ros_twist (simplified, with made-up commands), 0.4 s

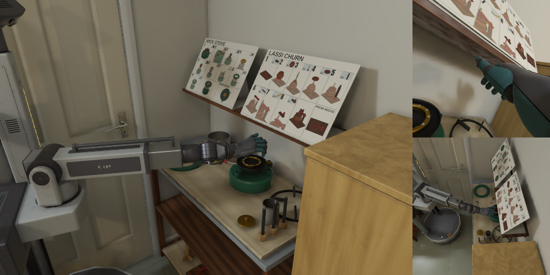R 836 -111 232, 70 13 -70, 71 -20 67, 0, tips 64 96 79, 23 80 109, 5 83 115, -13 77 110, -31 69 95. Base. Camera 290 -1097 845, 28 86 -43, 95 -33 -3

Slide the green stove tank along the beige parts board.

twist: {linear: {x: 0.106, y: 0.172, z: -0.129}, angular: {x: -0.34, y: 0.43, z: 0.49}}
gripper: {position: 0.000}
thumb: {thumb_x: 0.000, thumb_y: 0.000, thumb_z: 0.000}
index: {index_x: 0.000, index_y: 0.000, index_z: 0.000}
middle: {middle_x: 0.000, middle_y: 0.000, middle_z: 0.000}
ring: {ring_x: 0.000, ring_y: 0.000, ring_z: 0.000}
little: {little_x: 0.000, little_y: 0.000, little_z: 0.000}
cmd_vel: {linear: {x: 0.000, y: 0.000}, angular: {z: 0.000}}
